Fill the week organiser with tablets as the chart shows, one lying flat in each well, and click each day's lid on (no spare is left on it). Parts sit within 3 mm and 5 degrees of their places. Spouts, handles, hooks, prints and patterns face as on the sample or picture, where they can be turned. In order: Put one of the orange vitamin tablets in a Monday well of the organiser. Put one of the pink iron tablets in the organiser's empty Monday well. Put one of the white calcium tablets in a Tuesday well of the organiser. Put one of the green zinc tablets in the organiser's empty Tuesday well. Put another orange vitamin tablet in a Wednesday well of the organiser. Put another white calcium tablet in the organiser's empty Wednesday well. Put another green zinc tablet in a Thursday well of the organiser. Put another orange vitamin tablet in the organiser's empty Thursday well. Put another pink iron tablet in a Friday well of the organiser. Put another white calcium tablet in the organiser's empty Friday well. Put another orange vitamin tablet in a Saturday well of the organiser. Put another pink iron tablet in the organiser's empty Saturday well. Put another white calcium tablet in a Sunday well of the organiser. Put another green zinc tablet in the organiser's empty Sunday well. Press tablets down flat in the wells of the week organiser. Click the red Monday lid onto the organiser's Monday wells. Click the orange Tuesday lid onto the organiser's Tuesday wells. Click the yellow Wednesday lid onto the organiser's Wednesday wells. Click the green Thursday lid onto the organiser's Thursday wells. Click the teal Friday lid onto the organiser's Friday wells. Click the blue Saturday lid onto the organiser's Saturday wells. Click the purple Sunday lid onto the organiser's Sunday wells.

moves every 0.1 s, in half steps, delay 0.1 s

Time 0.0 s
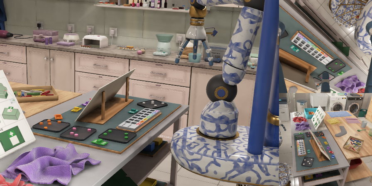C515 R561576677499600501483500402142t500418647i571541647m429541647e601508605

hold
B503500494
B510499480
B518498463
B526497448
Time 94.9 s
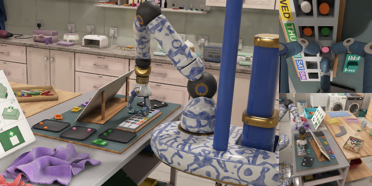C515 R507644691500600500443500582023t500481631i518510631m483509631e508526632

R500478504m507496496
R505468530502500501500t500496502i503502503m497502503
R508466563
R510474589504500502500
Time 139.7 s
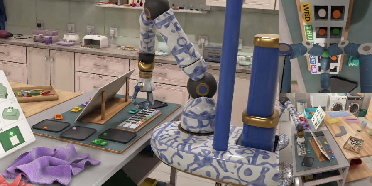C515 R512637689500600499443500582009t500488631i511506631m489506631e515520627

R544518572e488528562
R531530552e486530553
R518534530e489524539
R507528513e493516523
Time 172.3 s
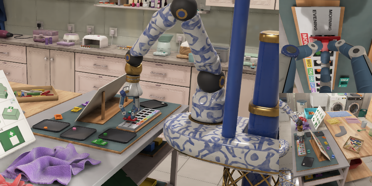C515 R494636660497600500443498582009t500486646i511506646m490505645e539518618

hold
R504506497
R506510496500502500500
R505510498
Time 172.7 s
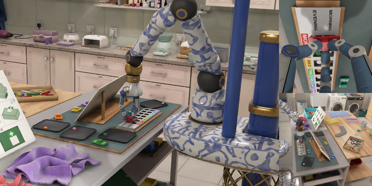C515 R495636660497600500443498582010t500485646i511506646m490506645e539518618

R501508498e493506492
R500508500
R500508500
R500506500
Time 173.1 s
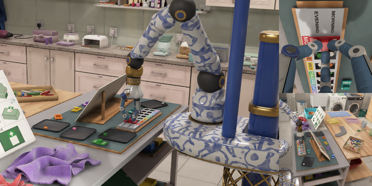C515 R495638660497600500444498583010t500485646i511506646m490506645e538519617

R500506500t500516491i482485486m516491490
R500508500t500518490i479484484m518490488
R500510500t500519489i477483481m521488486
R500514500t500520488i476482480m522488484
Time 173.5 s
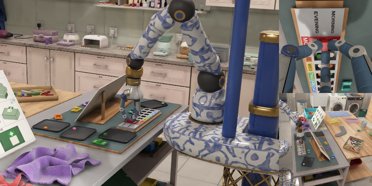C515 R495639660496600500444498583010t500486646i511506646m490506646e537519618

R500516500m522488485
Rt500520489i475486482m523487482
hold
hold
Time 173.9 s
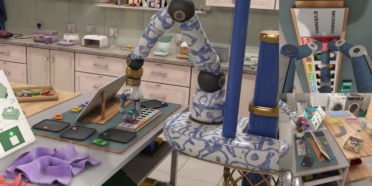C515 R495639660496600500444498583009t500486645i511506645m490505645e537519618

R500518500
R500522500
hold
hold
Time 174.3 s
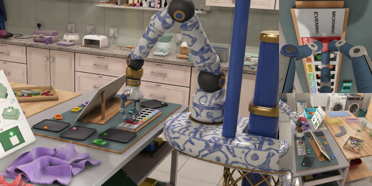C515 R495639660496600500444498583009t500486645i511506645m490506645e536520618

R500514500t500515493i481489488m518489488
R500506500t500505498i493496497m507496497
R500504500t500499500i500500501m499500500
R500502500t500499500i501500500m499501500
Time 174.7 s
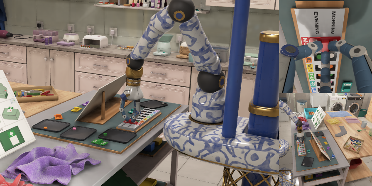C515 R495639660497600500444498583010t500486645i511507646m490506645e537520618

Rt500498500i502501500m499501500
R500500500t500498500m499501500
R497486496t500496500i503502500m497502500
R489472490500504500500t500496500i503502500m496502500
R469470468500510500500t500498500i503502500m497502500
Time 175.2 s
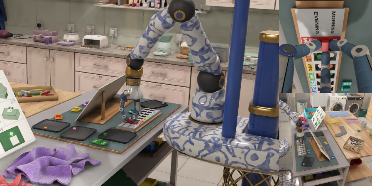C515 R495638660497600500444498583016t500482645i514508646m487507645e538519618

R445476445500516500500i504502501m496502501e502520452
R430484430500518500500t500499501m497502501
R426490426500520500500m497502501
R425496428500522500500t500499501
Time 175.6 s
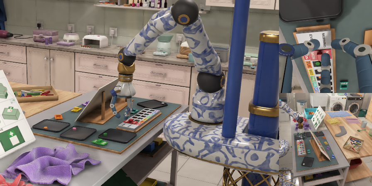C515 R485633649496600501453498588024t500480646i517511646m483510646e539522609

R420496428500522500500i501500500
R414498435497520501500t500499500e465550464
R408498451497520501500
R400498467499520502500
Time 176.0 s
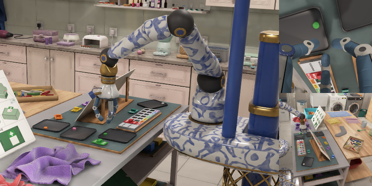C515 R468632634497600501467498594027t500478646i519511647m482511646e533532600

R396498484499522502500
R394500509499522502500
R397502530498520504500
R405502550498520504500e426554552
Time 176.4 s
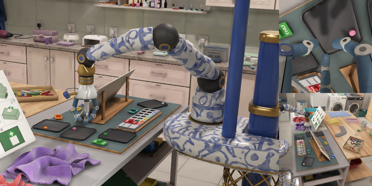C515 R446631630498600502482498598027t500478646i519511647m482511646e520544600

R415500569498522504500e430554561
R427502584498522504500
R440502595498520504500
R451504600498520504500
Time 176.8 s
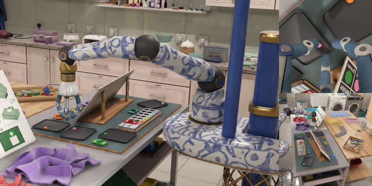C515 R428632642497600501498499600027t500478646i519511647m482511646e505556613

R459504602499522502500
R463504602499520502500
R468506596501518503500
R474506581501516503500
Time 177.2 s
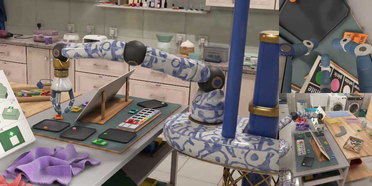C515 R418633663497600501513500599027t500478646i519511647m482511646e496564633

R479508563499514502500
R486510540499508502500
R492514520499504502500
R496508507
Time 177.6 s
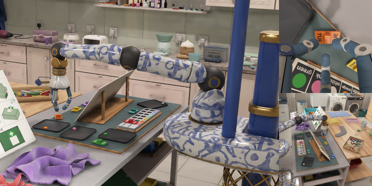C515 R414635677497600501522500598027t500478646i519511647m482511646e493572648

hold
hold
hold
R498512499
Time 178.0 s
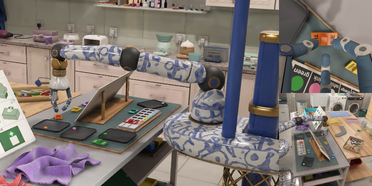C515 R414636678496600501523500597027t500478646i519511647m482511646e492573650

R499522497
R499526497501500498500
R499524497
R500520500
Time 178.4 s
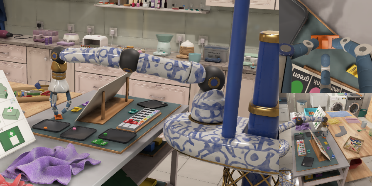C515 R413639677496600501523500597027t500478646i519511647m482511646e492575649

R500514500
hold
hold
Rt500502500i498499500m502499500
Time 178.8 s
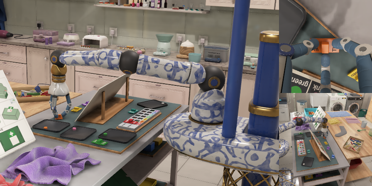C515 R413643677496600501523500597027t500478646i519511646m482511646e492576649

R500500500t500504500i496498500m504498500
hold
Rt500504500i496497500m504497500
Rt500504500i496497500m504497500
R500498500t500504500i496497500m499500500
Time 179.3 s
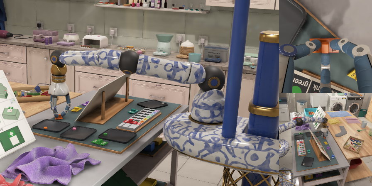C515 R413643677496600501523500597019t500483646i515509647m485509647e492576649

R500482500t500499500i495497500
R503464495500498500500t500501500i498499499m503498499
R516452468500492500500t500509496i489494494m513492494e508456450
R531454435500484500500t500516492i483490488m520488488e515440404
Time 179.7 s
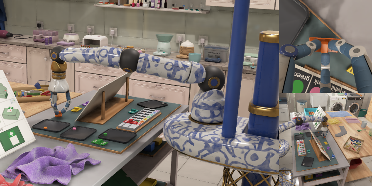C515 R414638676496600501521500598016t500483647i512507647m485508647e492574649

R542462409500480500500t500517491i482489487m519489488
R549476401499478497500t500518490i481487486m519489487
R553486401499478497500t500519489i479486485m521487486
R555490402501478498500t500520489i479485484m522487485
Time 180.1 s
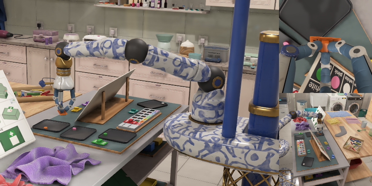C515 R423631658496600500507500600010t500485646i510507645m489506645e498561628

R564490407501478498500
R573490414501478498500i479484483m521487485e564452420
R586492429499478497500e572450429
R595496446499478497500e576444445
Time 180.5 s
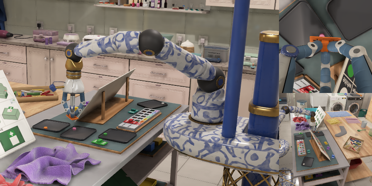C515 R437629639496600500491500600009t500485646i510506645m490506645e510549609

R606498469499478497500e578440462
R611498490501478498500e577440477
R610500514501478498500t500520488i480483483e572440496
R604500533499480497500e561442513
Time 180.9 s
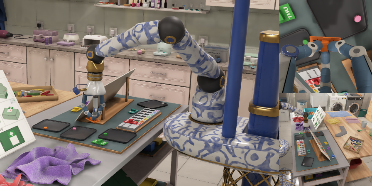C515 R457629633496600499477500597009t500485646i510506645m490506645e527537600

R596500554499478497500e547448526
R589498568500478500500m520487486e536452539
R580498580500478500500e525456547
R573500585501478498500
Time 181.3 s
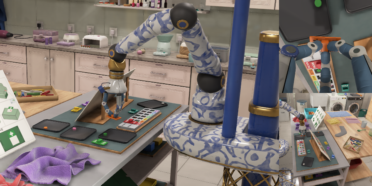C515 R480629646496600498460500592009t500485646i510506645m490506645e538525606

R568504587501480498500
R563508582501480498500i480482483m519486486
R552516569500484500500
R539524551502488501500
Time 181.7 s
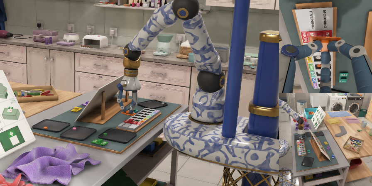C515 R494630663497600497447501585009t500485646i510506645m490506645e541517618

R521526529503494499500
R508524511
R501516503
R500506500500500500500
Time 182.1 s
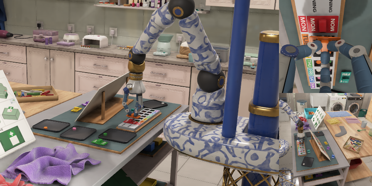C515 R498636668497600498443500582009t500485646i510506645m490505645e538517624

Rt501522487i481482483m518487487
hold
hold
R502504501500496500500t501521488
R506510501500492500500
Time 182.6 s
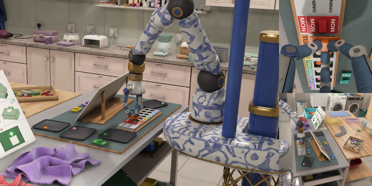C515 R498636668497600498443500582009t500485646i510506645m490505645e537517624

R504510500500494500500
R503508499t501521488m517487488
R501508498
R500508500
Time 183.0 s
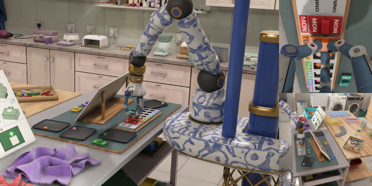C515 R499638668497600498440500580009t500485646i510505645m490505645e536518625

R500506500
R500506500
R500508500
R500512500t501521488i481481484m516488489
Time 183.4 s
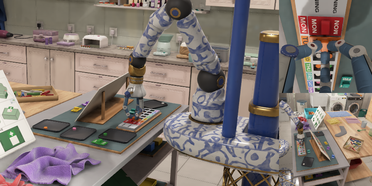C515 R499639668497600498440500580009t500485646i510505645m490505645e535518625

R500514500
R500516500t500520489i477487483m523488483
R500520500
R500522500
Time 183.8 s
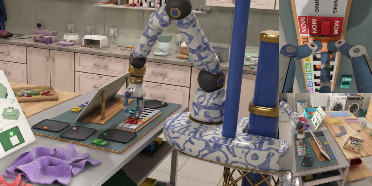C515 R499639668497600498440500580009t500485645i510506645m490506645e535518625

hold
hold
R499514502t500510496i488492493m512493493
R499506502t500500501i499500500m501500500e498504495
R499504502t500499500i501500500m499500500e501504494
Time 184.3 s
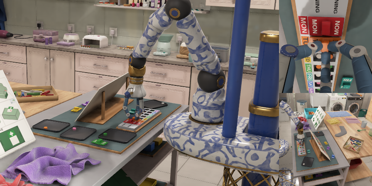C515 R499639668498600497440501580010t500485645i510507645m490506645e534518625

R500502500t500498500i501501500m499501500e502500496
Ri502501500m498501500
R500498500t500498500i502501500m498501500
R498484499t500497500i503502500m497502500
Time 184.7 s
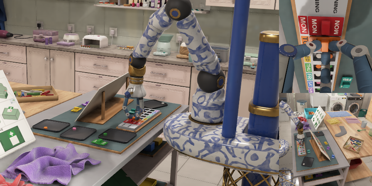C515 R499639668498600498440500580014t500483645i512508645m488507645e535519624

R496464500500506500500t500497500i502501500
R486436497500518500500i503501500m497502500
R474414493501528498500i503501501m496502501e538490470
R466402492500534496500t500499501i504501501e531498462
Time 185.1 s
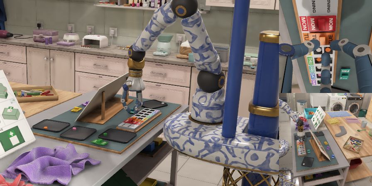C515 R496629667497600498447500585021t500480645i515509645m485509645e540516623

R460400491500538496500t500499501i503501501m497501502e521504464
R454400492501538498500t500499501m498501501e507510470
R451404495501538498500
R439412505501538498500
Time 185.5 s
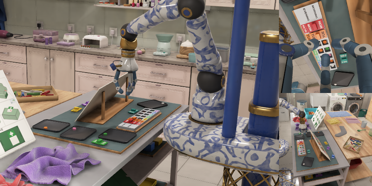C515 R488608665498600499472501596026t500479647i518510646m482511646e545516616

R427424519499540497500
R416448533499540497500
R408476547500538500500
R410508557500538500500e399556538
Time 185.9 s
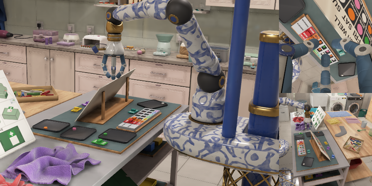C515 R474595669499600499497501600027t500478647i518510646m481511646e535522616

R418532563500538500500e403564544
R423550566500538500500e411566551
R430562565499538502500e422566555
R439570565501538503500
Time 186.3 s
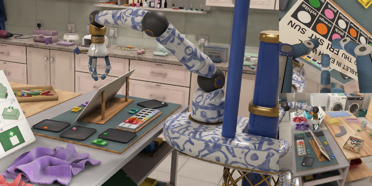C515 R455601683500600499528501596027t500478647i518511646m481511646e514534625

R445576564502538501500
R446580562502538501500
R448580561502538501500
R451578560501538503500
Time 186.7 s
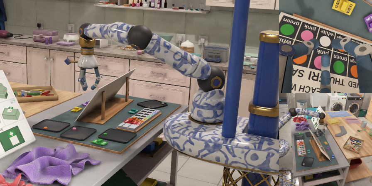C515 R443617696501600500553500585027t500478647i518511646m481511646e501549638

R453574557501536503500
R459566549499530502500
R469554538499524502500
R481540524501516503500
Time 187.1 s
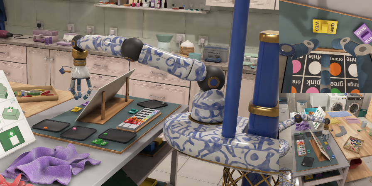C515 R434631707501600500571500570027t500478647i518511646m481511646e495563653

R491530513502508501500
hold
R499506502
hold
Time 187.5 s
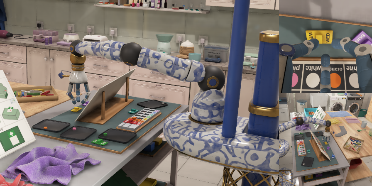C515 R432636709501600500575499566027t500478647i518511646m481511646e494569658

R500500500
R498500499
R493508492
R490518484
R491526486e495520488
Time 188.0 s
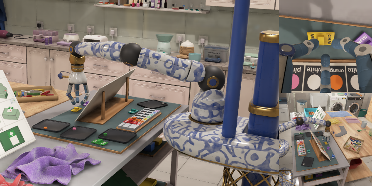C515 R431638708500600500575499566027t500478647i518511646m481511646e494569658

R495526493
R497522496
R501516498
R500508500
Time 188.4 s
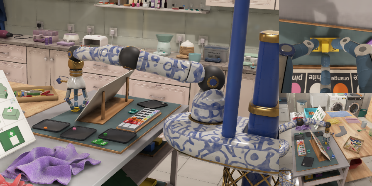C515 R430643706501600500575499566027t500479647i518511646m481511646e493573656

Rt500499500
hold
Ri501500500
Rt500502500i499499500m502499500
R500502500t500504500i497498500m504498500
R500500500
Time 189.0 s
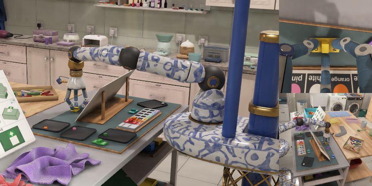C515 R430643706500600500575500566026t500479646i518511646m482511646e493573656

Rt500504500i497498500m504498500
Rt500504500i497498500m504498500
Rt500504500i497498500m504497500
R502498501t500504501i497498501m499500500
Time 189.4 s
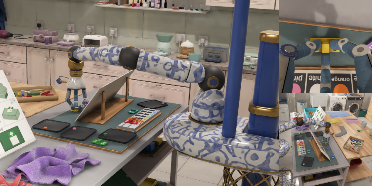C515 R430643706500600500575500566018t500483646i515508646m486509647e493573656

R502482501t500501500i499500500m502499499
R504460500500498500500t500508496i490495495m512493494
R520432492499484502500t500515491i481489487m522487487
R539414482500472500500t500520487i475485481m526485481
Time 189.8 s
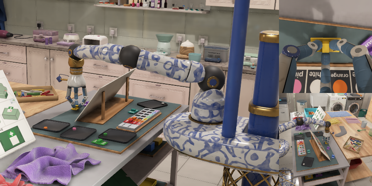C515 R430639706500600500575500566014t500486647i513508647m487508647e493571656

R554406474500466500500t500519488i477485482m523487483
R562406471498462499500t500518489i478485483m522487484e530424441
R569408470498462499500m521488485
R569412470501462498500
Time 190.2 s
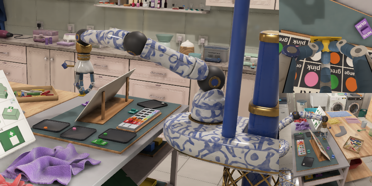C515 R440620702499600500557501582009t500487645i511508645m490506645e498554645

R572412470501462498500
R575414469499462497500
R580420467499462497500e562432458
R585430463499462497500e570434455
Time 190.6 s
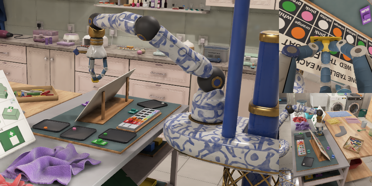C515 R455601695499600500532500595009t500487645i511508645m490506645e510538634

R593444460499462497500e581434456
R600462459499462497500i478484483e594436458
R602492456499462497500e598444463
R598524458499462497500e593454467
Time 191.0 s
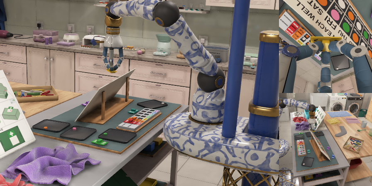C515 R475589687499600500505500600009t500487645i511508645m490506645e527523625

R584558464499462497500
R567584471499462497500
R549600478501462498500i479483483
R538606483500462500500
